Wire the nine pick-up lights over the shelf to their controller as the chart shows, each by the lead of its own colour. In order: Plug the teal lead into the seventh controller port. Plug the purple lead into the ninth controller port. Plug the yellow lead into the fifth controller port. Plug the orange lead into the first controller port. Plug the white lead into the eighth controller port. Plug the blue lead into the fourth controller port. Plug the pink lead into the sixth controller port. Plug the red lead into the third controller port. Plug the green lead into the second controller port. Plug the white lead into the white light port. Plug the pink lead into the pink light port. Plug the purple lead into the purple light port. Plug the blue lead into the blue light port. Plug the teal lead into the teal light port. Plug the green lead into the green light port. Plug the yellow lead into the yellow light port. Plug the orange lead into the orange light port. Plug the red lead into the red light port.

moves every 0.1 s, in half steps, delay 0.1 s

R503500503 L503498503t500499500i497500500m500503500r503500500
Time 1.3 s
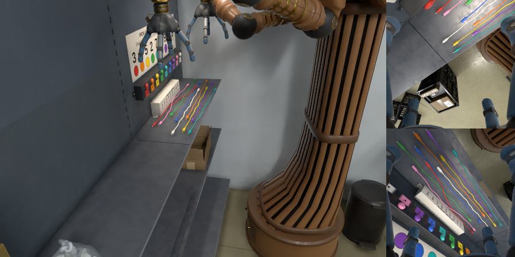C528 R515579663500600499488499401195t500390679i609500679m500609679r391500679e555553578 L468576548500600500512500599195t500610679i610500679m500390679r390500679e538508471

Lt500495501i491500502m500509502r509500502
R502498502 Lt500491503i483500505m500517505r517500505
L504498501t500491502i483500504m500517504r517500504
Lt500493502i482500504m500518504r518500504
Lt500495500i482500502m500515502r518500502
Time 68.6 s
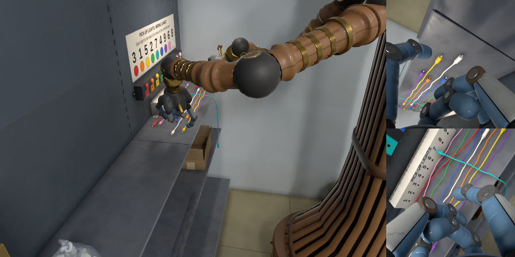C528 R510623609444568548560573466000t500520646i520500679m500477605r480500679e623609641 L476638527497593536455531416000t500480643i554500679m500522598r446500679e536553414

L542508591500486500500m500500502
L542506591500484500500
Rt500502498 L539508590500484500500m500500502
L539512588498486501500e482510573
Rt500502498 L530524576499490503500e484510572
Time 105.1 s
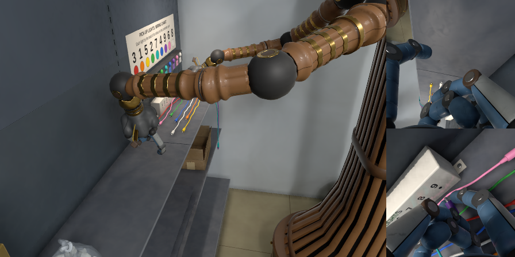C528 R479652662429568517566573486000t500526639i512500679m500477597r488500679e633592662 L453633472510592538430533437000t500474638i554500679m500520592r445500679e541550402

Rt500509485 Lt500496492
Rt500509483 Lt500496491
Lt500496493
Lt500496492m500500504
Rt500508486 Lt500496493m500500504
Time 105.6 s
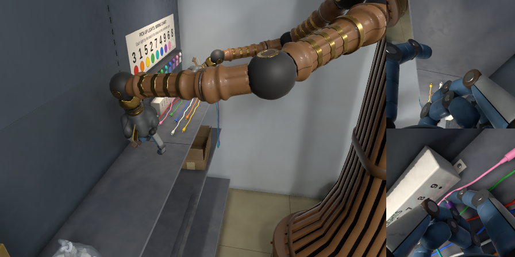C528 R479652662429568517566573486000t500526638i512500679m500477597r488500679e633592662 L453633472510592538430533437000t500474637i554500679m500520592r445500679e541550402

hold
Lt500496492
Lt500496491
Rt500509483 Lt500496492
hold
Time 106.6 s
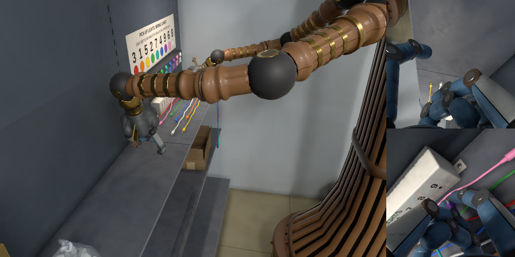C528 R479652662429568517566573486000t500526639i512500679m500477597r488500679e633592662 L453633472510592538430533437000t500474638i554500679m500520591r445500679e541550402

Rt500509483 Lt500496492
Lt500496493
hold
Rt500508486 Lt500496492
Lt500496491
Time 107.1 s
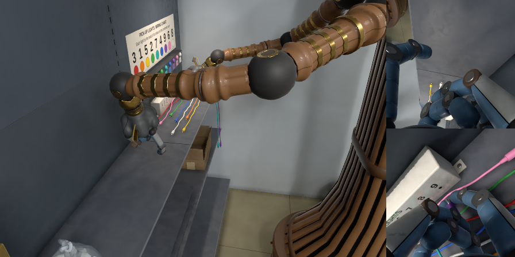C528 R479652662429568517566573486000t500526638i512500679m500477597r488500679e633592662 L453633472510592538430533437000t500474638i554500679m500520591r445500679e541550402

Lt500496492
Lt500496492
Rt500509483 Lt500496493
hold
Lt500496492
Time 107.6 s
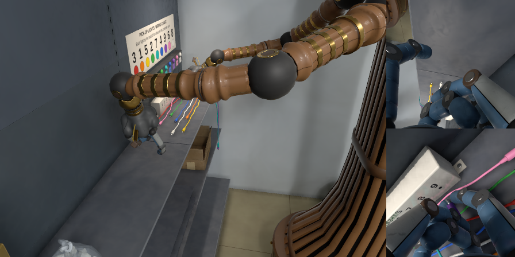C528 R479652662429568517566573486000t500526638i512500679m500477597r488500679e633592662 L453633472510592538430533437000t500474638i554500679m500520592r445500679e541550402

Rt500508486 Lt500496491
Lt500496492
R504498501 Lt500496492m500500504
Lt500496493m500500504
Rt500509483
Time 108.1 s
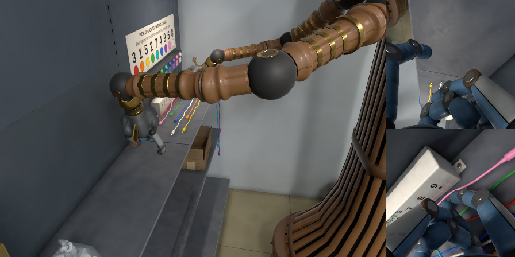C528 R479652662429568517566573486000t500526639i512500679m500477597r488500679e633592662 L453633472510592538430533437000t500474637i554500679m500520592r445500679e541550402

R502498499 Lt500496492
Lt500496491
Rt500508486 Lt500496492
Lt500496492
Lt500496493
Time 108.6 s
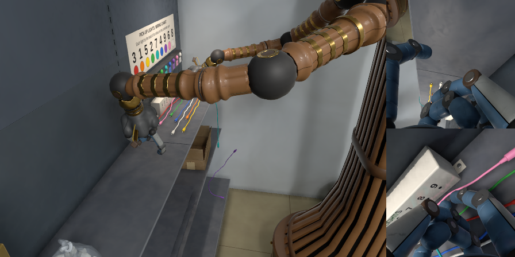C528 R479652662429568517566573486000t500526638i512500679m500477597r488500679e633592662 L453633472510592538430533437000t500474637i554500679m500520591r445500679e541550402

hold
Rt500508483 Lt500496492
Lt500496491
Rt500509484 Lt500496492
Rt500508485 Lt500496492
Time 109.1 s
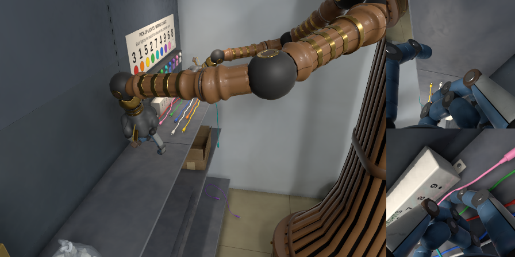C528 R479652662429568517566573486000t500525638i512500679m500477597r488500679e633592662 L453633472510592538430533437000t500474637i554500679m500520591r445500679e541550402

Lt500496493
Rt500508485
Rt500509485 Lt500496491
Rt500509484
Lt500496493
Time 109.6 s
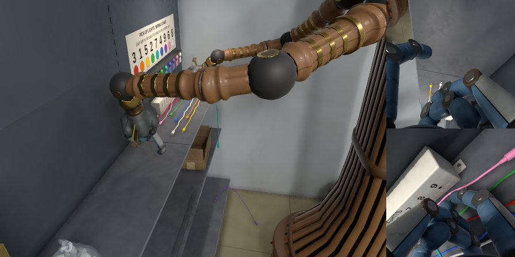C528 R479652662429568517566573486000t500526638i512500679m500477596r488500679e633592662 L453633472510592538430533437000t500474637i554500679m500520590r445500679e541550402

Lt500496492m500500504
Rt500508486 Lt500496493m500500504
hold
Ri503500500r497500500 Lt500496491
Ri507500501r493500501
Rt500508484i507500501r493500501 Lt500496493
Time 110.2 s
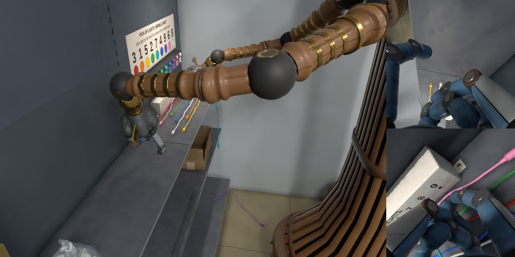C528 R479652662429568517566573486000t500526639i513500679m500477597r488500679e633592662 L453633472510592538430533437000t500474637i554500679m500520590r445500679e541550402

Rt500509483i507500500r493500500 Lt500496492
Ri505500500r494500500 Lt500496493
Rt500508486r496500500
Rr498500500 Lt500496491
hold
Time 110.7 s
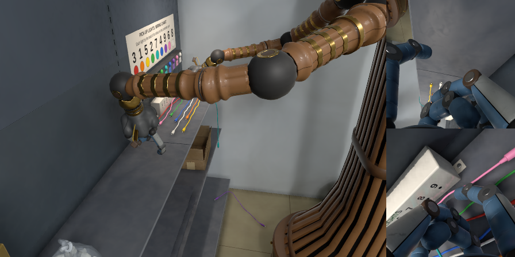C528 R479652662429568517566573486000t500526638i522500679m500477597r478500679e633592662 L453633472510592538430533437000t500474638i554500679m500520591r445500679e541550402

Rt500508486 Lt500496493
Lt500496492
Lt500496493
hold
Rt500508485 Lt500496491
Rt500508484 Lt500494487m500501508
R510486498t500508483 L510496498t500492485
R524466496 L522492496t500492485
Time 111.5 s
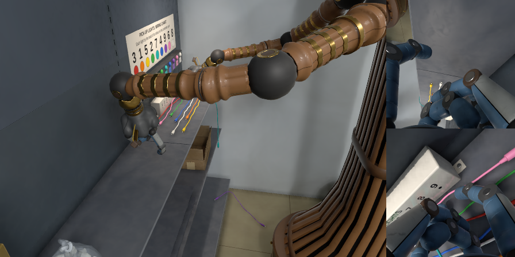C528 R479652662429568517566573486000t500526638i522500679m500476596r478500679e633592662 L453633472510592538430533437000t500474637i554500679m500520591r445500679e541550402

R542448493499502498500 L537486495m499500509
R558438489499504498500e536494517 L545482494
R575442490499504496500t500509484e548500514 L550482490
R588454489498506494500 L554482491
R593462492498508494500 L559480491
